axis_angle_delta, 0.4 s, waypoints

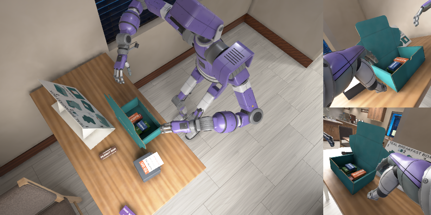R 442 -226 194, 8 44 -90, 87 41 27, 73, tips 15 4 125, 21 90 125, 4 95 126, -13 94 122. L 429 168 143, 29 -43 -86, -80 39 -46, 74, tips 15 -4 124, 21 -92 126, 4 -94 125, -12 -94 121. Base. Camera 769 497 1291, -30 -35 -89, -78 62 2

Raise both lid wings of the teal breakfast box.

right position: 4.0 0.0 -0.1; rotation: 0.23 0.79 -0.57 25.4; gripper: 3.9; thumb: 0.0 1.8 0.0; index: 0.0 -1.9 0.0; middle: 0.0 -1.9 0.0; ring: 0.0 -2.0 0.0
left position: 3.6 2.3 1.5; rotation: -0.82 0.32 0.48 20.8; gripper: 4.0; thumb: 0.0 -1.8 0.0; index: 0.0 1.6 0.0; middle: 0.0 2.0 0.0; ring: 0.0 2.0 0.0
base: 0.0 0.0 0.0
